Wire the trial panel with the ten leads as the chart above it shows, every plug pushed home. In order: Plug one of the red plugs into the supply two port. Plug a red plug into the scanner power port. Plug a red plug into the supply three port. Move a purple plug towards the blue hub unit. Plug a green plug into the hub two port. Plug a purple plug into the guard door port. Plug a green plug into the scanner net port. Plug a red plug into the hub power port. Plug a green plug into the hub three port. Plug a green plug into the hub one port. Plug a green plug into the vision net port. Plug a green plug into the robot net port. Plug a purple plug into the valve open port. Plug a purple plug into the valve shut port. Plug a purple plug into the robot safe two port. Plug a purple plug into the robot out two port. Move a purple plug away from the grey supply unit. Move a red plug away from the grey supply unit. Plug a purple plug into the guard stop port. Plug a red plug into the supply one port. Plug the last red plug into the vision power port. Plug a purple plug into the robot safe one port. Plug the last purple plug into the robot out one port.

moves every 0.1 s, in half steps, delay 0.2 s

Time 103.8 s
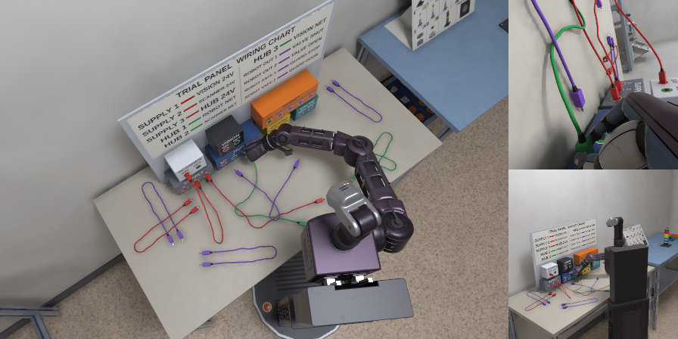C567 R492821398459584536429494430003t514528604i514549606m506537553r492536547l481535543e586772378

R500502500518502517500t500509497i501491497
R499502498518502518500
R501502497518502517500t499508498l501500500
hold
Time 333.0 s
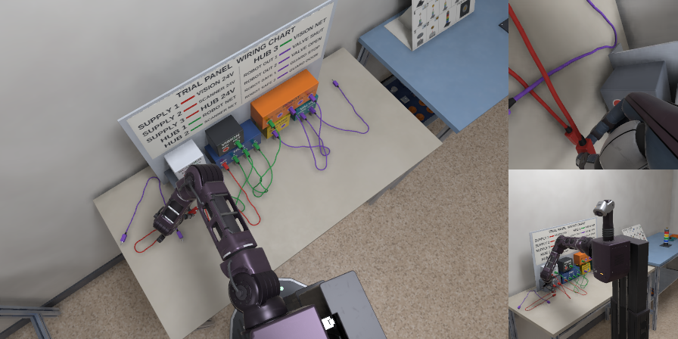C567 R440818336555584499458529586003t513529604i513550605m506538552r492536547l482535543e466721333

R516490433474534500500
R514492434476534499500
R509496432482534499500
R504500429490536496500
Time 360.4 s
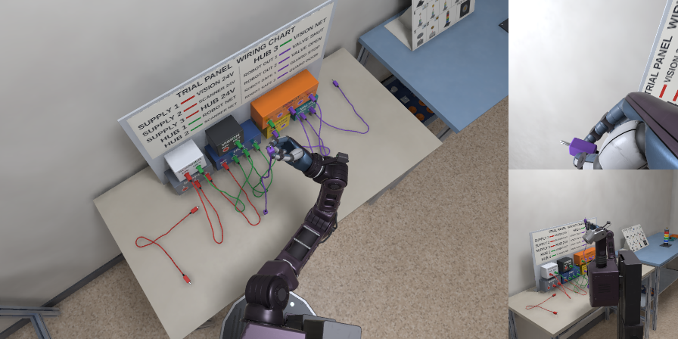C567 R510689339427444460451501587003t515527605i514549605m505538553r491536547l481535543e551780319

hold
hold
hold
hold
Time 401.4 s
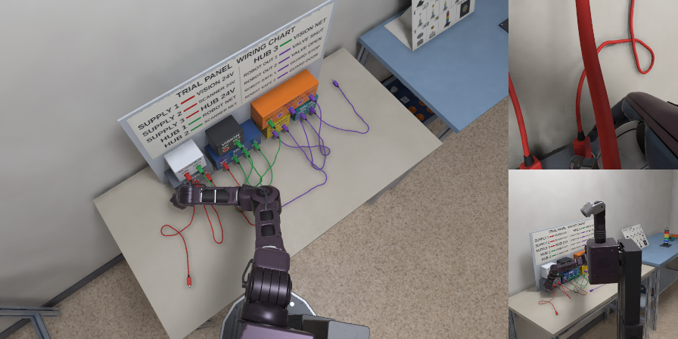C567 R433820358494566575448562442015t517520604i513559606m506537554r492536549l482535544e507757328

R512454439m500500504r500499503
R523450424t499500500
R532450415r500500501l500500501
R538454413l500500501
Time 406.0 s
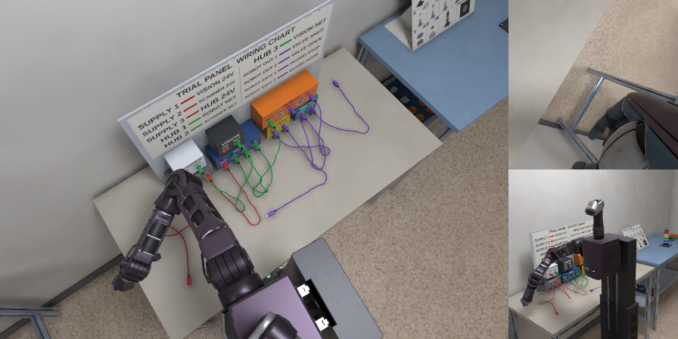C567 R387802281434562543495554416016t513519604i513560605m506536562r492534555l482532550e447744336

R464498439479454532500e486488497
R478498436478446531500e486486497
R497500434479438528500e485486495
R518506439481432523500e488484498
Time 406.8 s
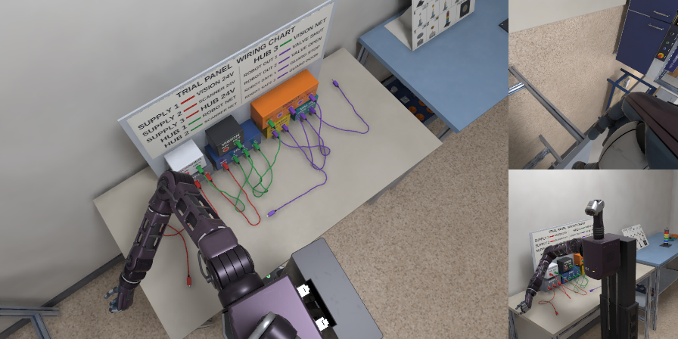C567 R383803258412539473542536416016t513519604i513560605m506536562r492534555l482532550e443740335

R612542521505418485500
R616540541507422480500
R616536561511428474500e494486500
R610532574514434471500e494484500
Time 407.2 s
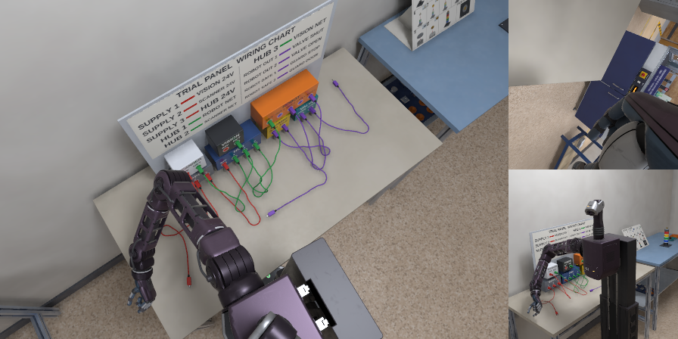C567 R404810258441542431581532450016t513519604i513560605m506536562r492534555l482532550e441737335

R600524580518442469500e493490499
R588516583518450469500e496492500
R573508578517458472500e498492501
R558502569514466477500e498494501
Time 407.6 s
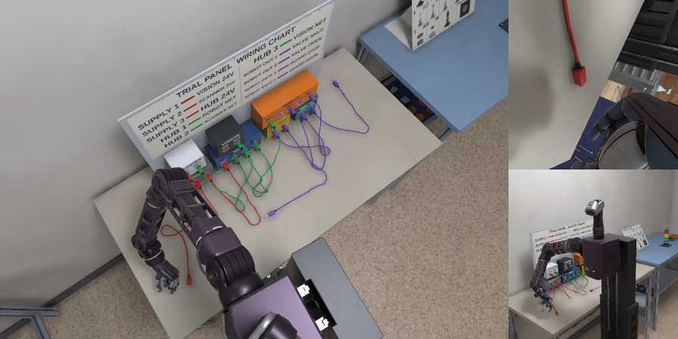C567 R425817272483557419598517491016t513519604i513560605m506536562r492534555l482532550e440734335

R543500554512474482500
R530498535509482485500
R514498518
hold
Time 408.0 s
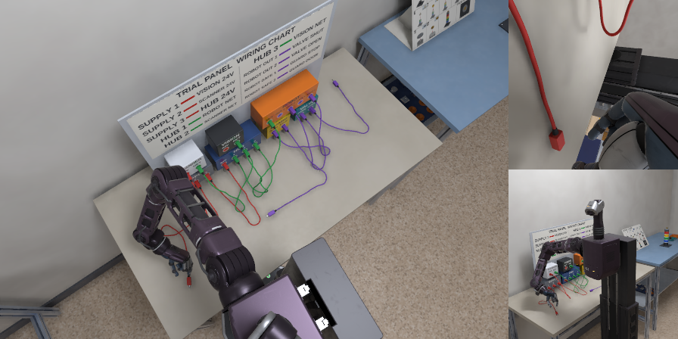C567 R437817285508564424599503513016t513519604i513560605m506536562r492534555l482532550e440732335

R502500499
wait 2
R503508490
R503520481503502501500
R506534472
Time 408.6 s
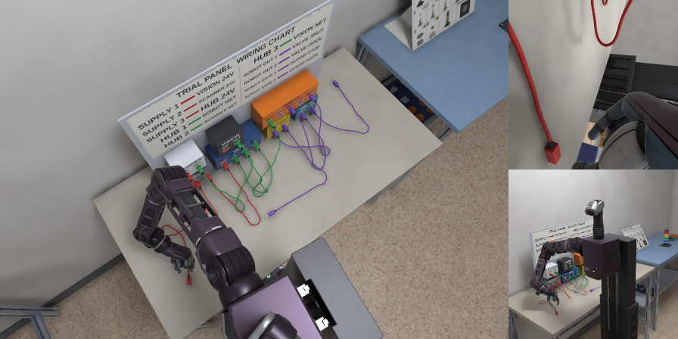C567 R438817287512565425599500515016t513519604i513560605m506536562r492534555l482532550e440732335

R508542467504502500500
R507542469
R504536479
R502526488
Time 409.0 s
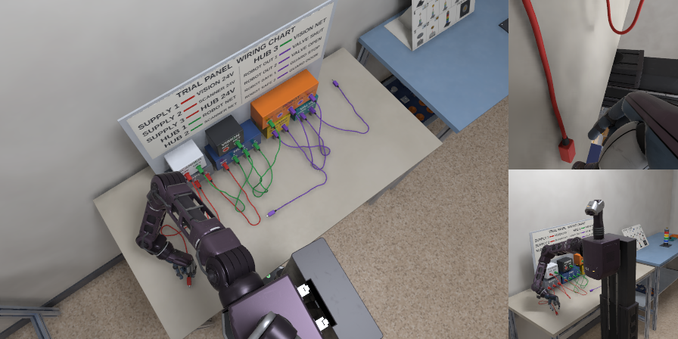C567 R439825281511567426599500514016t513519604i513560605m506536562r492534555l482532550e438739332

R502516495
hold
hold
hold
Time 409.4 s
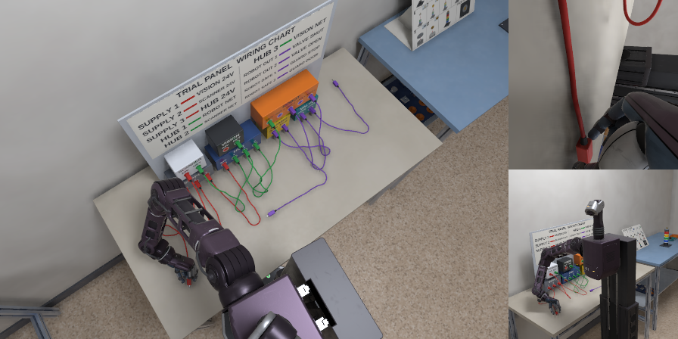C567 R439829280511567426599500514016t513519604i513560605m506536562r492534555l482532550e438742330

Rt500504500i500496500
hold
Ri500496500
Rt500503500i500496500
Rt500503500i500496500
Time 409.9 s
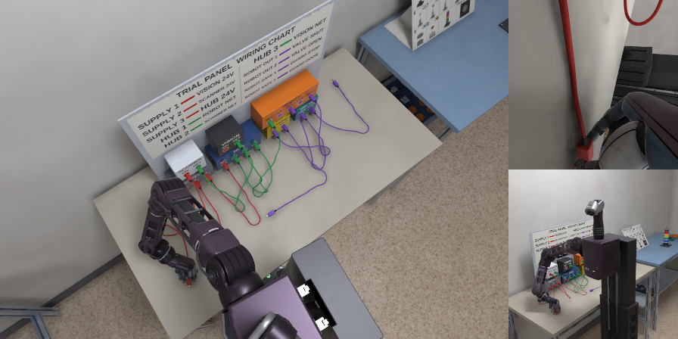C567 R439829280510567426599500514011t513522604i513556605m506536562r492534555l482532550e438742330

Ri500496500
Rt499503500i500496500
Rt499503500i500496500
Rt500503500i501495500
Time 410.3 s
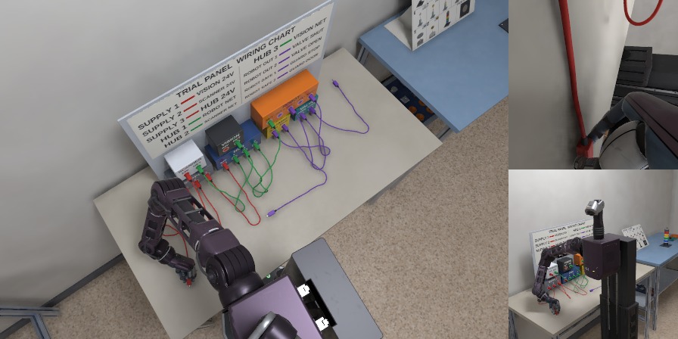C567 R439829280510567426599500514006t513525604i513552605m506536562r492534555l482532550e438742330

Rt500501500i500498499
Rt501505499i501494498m500500499r500500499l500500499
Rt501510497i501490496m500500497r500500497l501500498
Rt501512496i502489496
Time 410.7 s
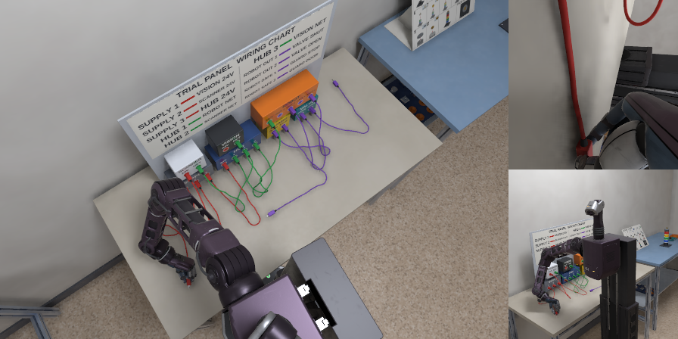C567 R439829280510567426599500514004t512526604i513550605m506536562r492534555l482532550e438742330

Rt501512496i502489496m500500497l501500498
Rm500500497r500500498l500500498
Rr500500498l500500498
Rm500500497r500500498l500500498
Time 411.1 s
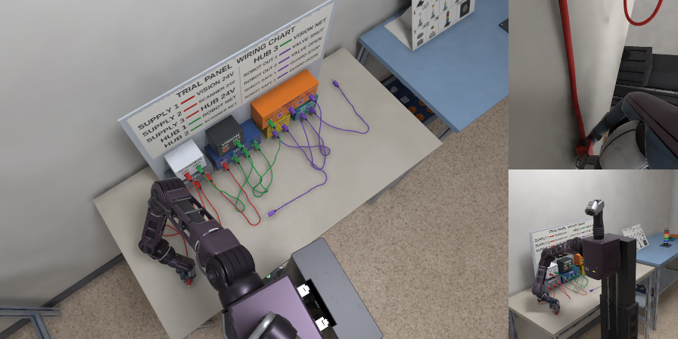C567 R439829280510567426599500514002t513527604i513549605m506536559r492534553l483533548e438742330

hold
R501496497m500500497r500500498l500501498
R501488497
R501474497
R501460497m500501499r500501498l500501499
R506444489
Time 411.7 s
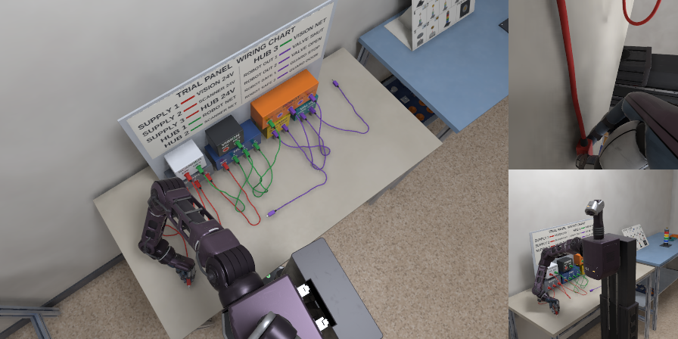C567 R439828280510567426599500514003t513527604i514549605m506536554r492534549l482533544e438741330

R513432479
R521428468497498499500
R525432462t502511497r499501499l500501499
R522448465497498499500
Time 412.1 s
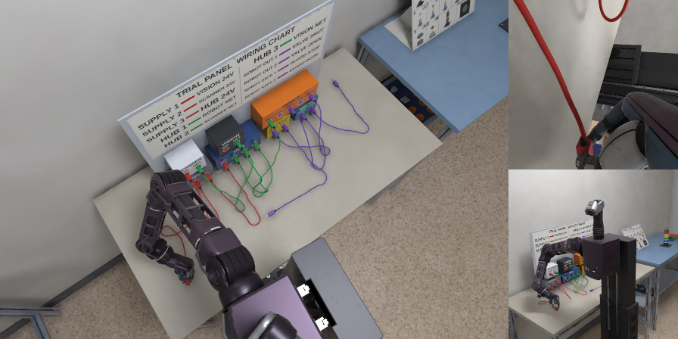C567 R441817277510567426599500514003t513527604i514549605m506537553r492535548l482534543e439732335

R515464474
R510482487
R504494494497500499500
hold
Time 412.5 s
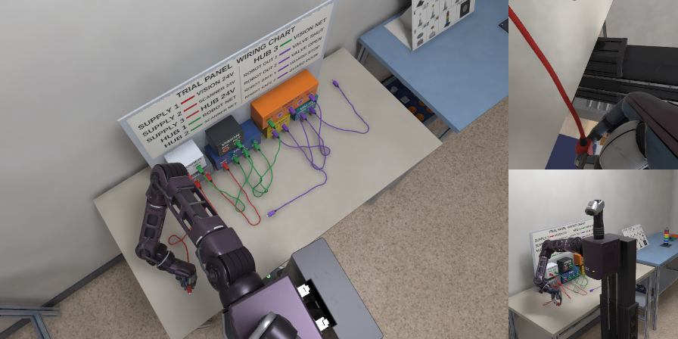C567 R444808272511566426599500515003t513527604i514549605m506537553r491536547l482535542e440729337

hold
hold
B500500499
B499502492
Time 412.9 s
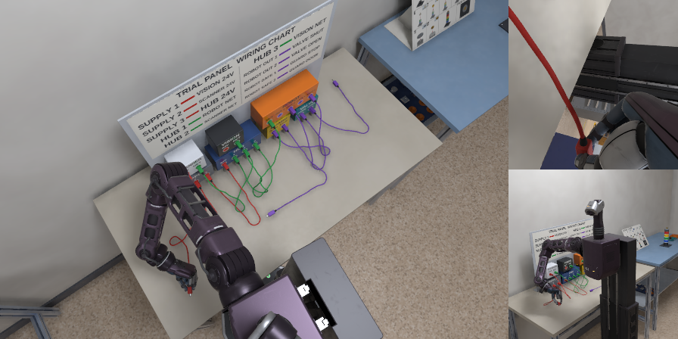C567 R445807271511565425599500515003t513527604i514549605m506537553r491536547l482535542e440728337

B497507479
B495512464
B494517450
B493520439
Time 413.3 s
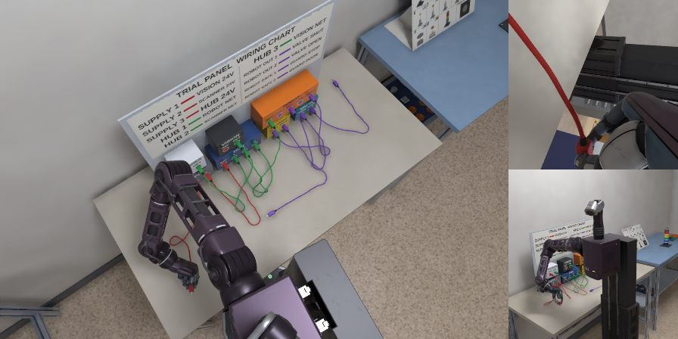C567 R448807274507565424600500509003t513527604i514549605m506537553r491536547l482535542e448729339

B492523431
B492524427
B492525425
B492524427
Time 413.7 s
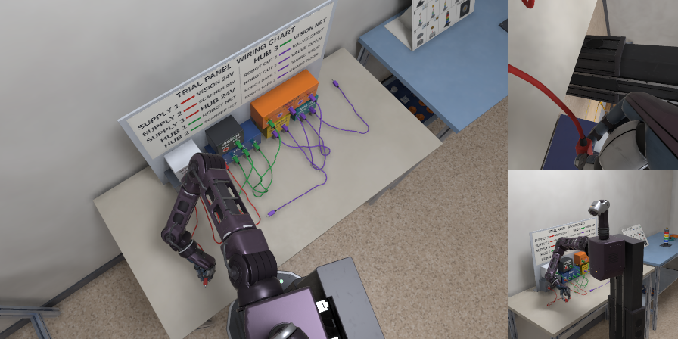C567 R460807279495565424600500493003t513527604i514549605m506537553r491536547l482535542e466728344

B492522432
B493519441
B494516453
B495512466
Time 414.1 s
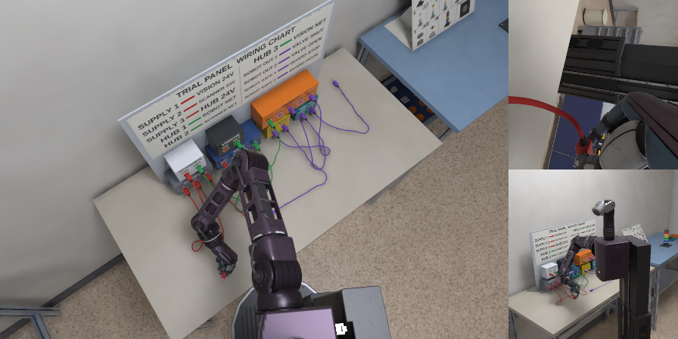C567 R475807284479565427596500473003t513527604i514549605m506537553r491536547l482535542e495728345

B497506481
hold
hold
hold
